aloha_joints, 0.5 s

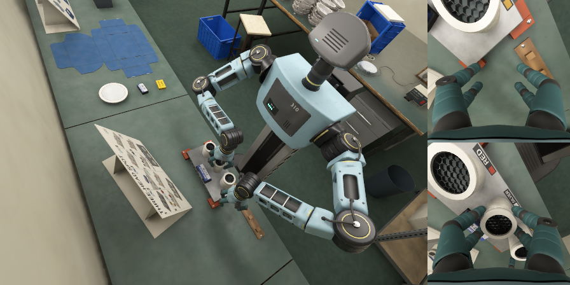R joints 51 19 -75 112 -124 103 122, 339 -1 88, 0 0 -100, -79 61 0, 39, tips 19 -28 131, 19 28 131, -19 29 131, -19 -29 131. L joints 99 49 -123 121 -100 64 -149, 383 179 76, 1 0 -100, -75 66 -1, 58, tips 19 37 131, 19 -38 132, -19 -38 131, -19 38 131. Torso joints 730. Base. Camera 720 264 944, -40 -36 -84, -85 50 19
[1.722, 0.863, -2.148, 2.106, -1.738, 1.119, -2.604, 0.52, 0.019, 0.037, 0.131, 0.019, -0.038, 0.132, -0.019, -0.038, 0.131, -0.019, 0.038, 0.131, 0.897, 0.330, -1.316, 1.959, -2.168, 1.793, 2.128, 0.35, 0.019, -0.028, 0.131, 0.019, 0.028, 0.131, -0.019, 0.029, 0.131, -0.019, -0.029, 0.131, 0.730, 0.000, 0.000, 0.000]

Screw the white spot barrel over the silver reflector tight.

[1.722, 0.863, -2.148, 2.105, -1.737, 1.119, -2.605, 0.52, 0.019, 0.038, 0.131, 0.019, -0.038, 0.132, -0.019, -0.038, 0.131, -0.019, 0.038, 0.131, 0.914, 0.333, -1.329, 1.958, -2.152, 1.784, 2.038, 0.43, 0.019, -0.032, 0.131, 0.019, 0.032, 0.131, -0.019, 0.032, 0.131, -0.019, -0.033, 0.131, 0.730, 0.000, 0.000, 0.000]
